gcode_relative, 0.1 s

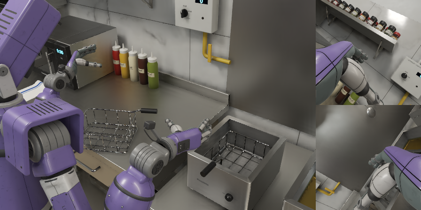R 359 -388 1250, 78 60 -17, 60 -80 -5, 96, tips 15 -12 123, 21 106 124, 4 106 125, -13 107 122. L 516 221 1262, 87 -48 -5, -46 -79 -40, 96, tips 15 12 123, 21 -106 124, 4 -106 125, -13 -107 122. Camera -275 -846 1809, 63 57 -53, 65 -76 -5

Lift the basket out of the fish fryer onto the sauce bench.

T1 G91 G1 X0.0 Y0.0 Z0.0 A0.0 B0.0 C0.0 S93.6
T1 M100 (thumb) 29.0 21.0 1.0
T1 M100 (index) 1.0 10.0 -5.0
T1 M100 (middle) 0.0 8.0 -1.0
T1 M100 (ring) 0.0 3.0 -1.0
